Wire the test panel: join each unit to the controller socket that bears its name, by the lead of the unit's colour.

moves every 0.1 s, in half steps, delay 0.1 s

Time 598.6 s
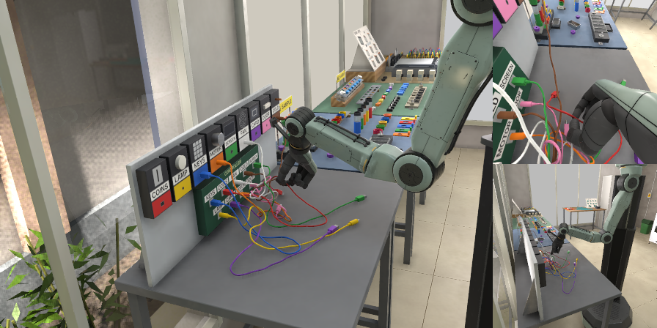C521 R517651586447585502567541563000t523545629i525563631m508552589r487549579e594611509

Rm500500496r500500496
Rm500500496r500500497
Rm500500496r500500497
R500498500m500500496r500501497
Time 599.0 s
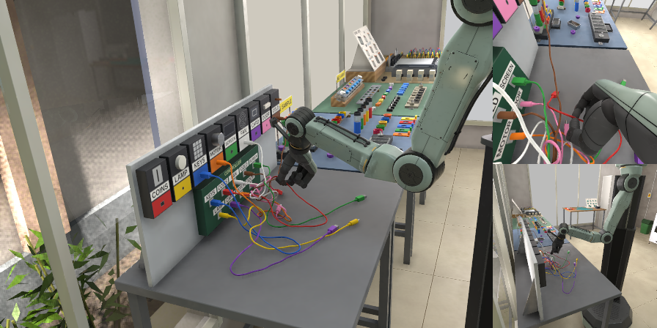C521 R517651586447585502567541563000t523545629i526563631m508552583r487549574e594611509

R501494504502502499500t500508496m500500496r500501497
R505488509506502498500m500500496r500501497
R509482514509502498500r500501497
R512474518510502500500m500501498r500501497
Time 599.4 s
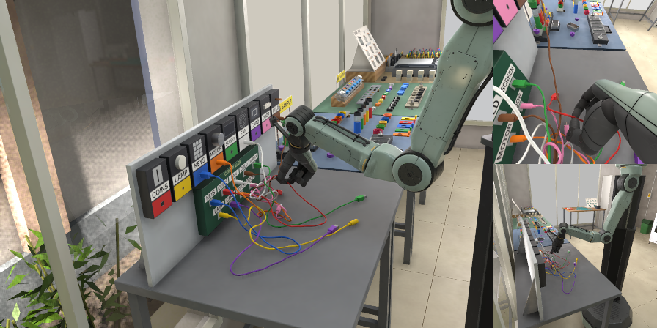C521 R517650587447585504568539563000t523545629i526563631m508553578r487550571e594611509

R516466526513502497500r500501498
R515460531516500497500m500501499r500501499
R514456535516498497500
R512454537517496499500
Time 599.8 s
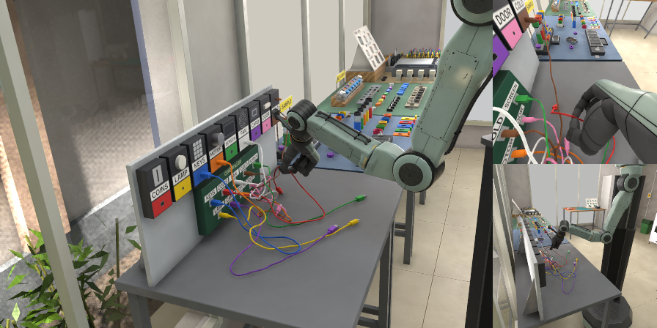C521 R520643593449585513569532566000t523545629i526563631m508554576r487551568e594611509

R512452537518494500500
R512452537519492498500
R510450534517492499500
R507448528517492502500
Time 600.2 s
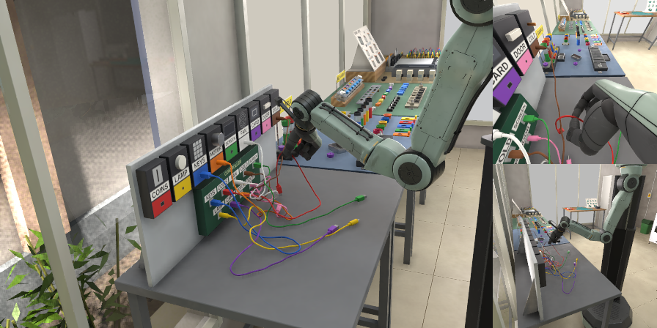C521 R523632601449583521566522572000t523545629i526563631m508554576r487551568e595610510

R505448519517492502500
R503448513516492500500
R503446510516492500500
R504444507514490501500
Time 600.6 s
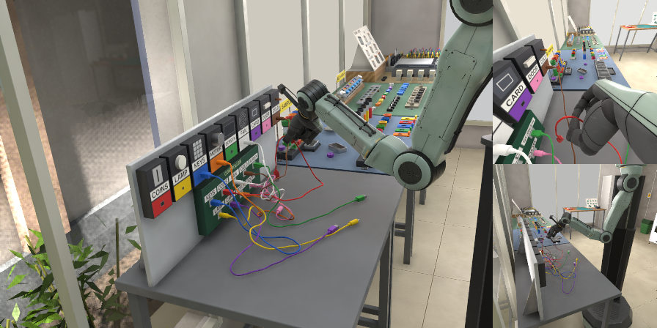C521 R525619607447580529560511579000t523545629i526563631m508554576r487551568e595611511

R507446502511490501500
R514448499511492501500
R522448495510492500500
R530452489507494499500
